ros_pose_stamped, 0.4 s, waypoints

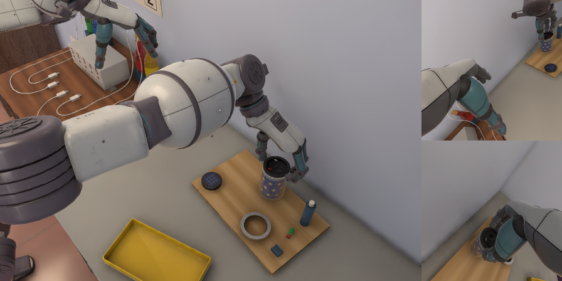R 954 -398 128, 0 1 -100, 50 -87 -1, 62, tips 22 16 153, 30 98 155, 5 98 155. L 693 -26 275, 0 0 -100, -100 0 0, 119, tips 21 14 152, 30 -130 154, 6 -130 154. Camera 588 -840 809, 26 62 -74, 92 -39 0
right_pose: {position: {x: 0.9540, y: -0.3979, z: 0.1284}, orientation: {x: -0.966, y: -0.257, z: 0.000, w: 0.003}}
right_gripper: {position: 0.0616}
right_thumb: {thumb_x: 0.0215, thumb_y: 0.0161, thumb_z: 0.1534}
right_index: {index_x: 0.0297, index_y: 0.0979, index_z: 0.1546}
right_middle: {middle_x: 0.0055, middle_y: 0.0985, middle_z: 0.1546}
left_pose: {position: {x: 0.6932, y: -0.0260, z: 0.2753}, orientation: {x: 0.707, y: -0.707, z: 0.000, w: 0.000}}
left_gripper: {position: 0.1190}
left_thumb: {thumb_x: 0.0214, thumb_y: 0.0135, thumb_z: 0.1519}
left_index: {index_x: 0.0299, index_y: -0.1296, index_z: 0.1536}
left_middle: {middle_x: 0.0058, middle_y: -0.1301, middle_z: 0.1545}

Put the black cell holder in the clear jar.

right_pose: {position: {x: 0.9538, y: -0.3980, z: 0.1277}, orientation: {x: -0.967, y: -0.256, z: -0.003, w: 0.007}}
right_gripper: {position: 0.0672}
right_thumb: {thumb_x: 0.0214, thumb_y: 0.0122, thumb_z: 0.1533}
right_index: {index_x: 0.0297, index_y: 0.1010, index_z: 0.1546}
right_middle: {middle_x: 0.0054, middle_y: 0.1021, middle_z: 0.1546}
